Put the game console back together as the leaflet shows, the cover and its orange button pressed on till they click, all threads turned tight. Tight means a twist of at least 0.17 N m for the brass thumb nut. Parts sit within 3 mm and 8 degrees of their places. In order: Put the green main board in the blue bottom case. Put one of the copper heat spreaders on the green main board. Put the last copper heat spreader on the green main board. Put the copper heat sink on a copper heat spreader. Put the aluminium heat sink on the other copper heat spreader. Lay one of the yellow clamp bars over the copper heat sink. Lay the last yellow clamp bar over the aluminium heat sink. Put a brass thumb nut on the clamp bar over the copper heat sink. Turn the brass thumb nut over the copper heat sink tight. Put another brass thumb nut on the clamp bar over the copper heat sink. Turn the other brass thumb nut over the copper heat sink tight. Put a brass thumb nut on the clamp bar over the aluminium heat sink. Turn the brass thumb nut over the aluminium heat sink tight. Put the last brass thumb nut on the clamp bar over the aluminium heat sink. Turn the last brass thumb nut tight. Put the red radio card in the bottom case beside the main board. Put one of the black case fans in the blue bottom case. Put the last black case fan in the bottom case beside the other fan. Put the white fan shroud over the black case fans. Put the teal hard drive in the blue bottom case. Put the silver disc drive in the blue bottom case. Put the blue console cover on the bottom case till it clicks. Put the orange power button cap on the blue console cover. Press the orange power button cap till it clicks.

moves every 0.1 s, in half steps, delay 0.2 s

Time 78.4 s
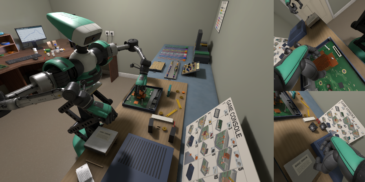C534 R462620366500600500600500509014t518527606i517568607m506543574r490540566l479539560e355585354 L501643460498600501534500594045t515484624i523424625m506424625r490458556l478458551e490582561

L500508500
L500508500
L499510502e502496497
L499508502
L500506500
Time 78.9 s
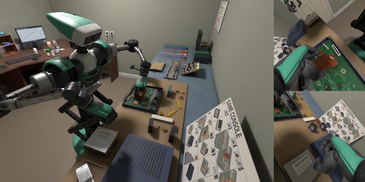C534 R462620366500600500600500509014t518527606i517568607m506543574r490540566l479539560e355585354 L501646460498600501534500594045t515484624i523424625m506424625r490458556l478458551e490584560

L500504500
hold
L499500502
hold
hold
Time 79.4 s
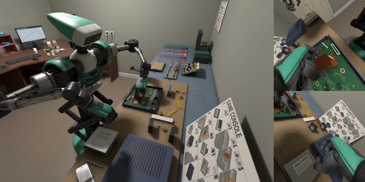C534 R462620366500600500600500509014t518527606i517568607m506543574r490540566l479539560e355586354 L501648460498600501534500594045t515484624i523424625m506424625r490458556l478458551e490583560

Ri500500501 L500500500
Rt500497504i499504506
Rt500487514i497515515
Rt499474517i497528515
Rt500470511i499530507
Rt500476503i501519501
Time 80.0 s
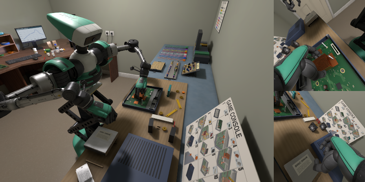C534 R462620366500600500600500509028t518518617i515580620m506543574r490540566l479539560e355586354 L501648460499600501534500594045t515484624i523424625m506424625r490458556l478458551e490583560

Rt498488499i501508499
Rt498494499
hold
Ri500501500
hold
hold
